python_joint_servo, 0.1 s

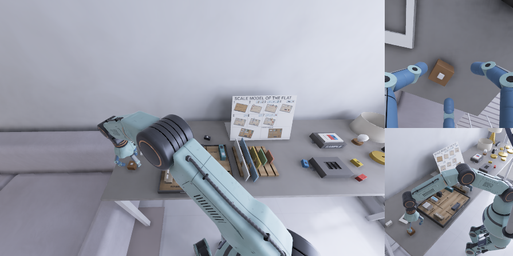R joints -33 49 62 -6 62 -120, 524 348 78, 0 -1 -100, -91 42 -1, 75, tips 0 -45 147, 39 23 146, -39 23 147. Torso joints 260. Base. Camera 51 181 692, 67 -26 -69, -36 -93 0
arm.servo_j([-0.576, 0.856, 1.079, -0.105, 1.087, -2.092])
arm.gripper.move(0.075)
arm.move_thumb(0.000, -0.045, 0.147)
arm.move_index(0.039, 0.023, 0.146)
arm.move_middle(-0.039, 0.023, 0.147)
torso.move(0.260)
base.move(0.000, 0.000, 0.000)

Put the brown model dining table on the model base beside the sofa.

arm.servo_j([-0.583, 0.938, 0.964, -0.104, 1.109, -2.088])
arm.gripper.move(0.074)
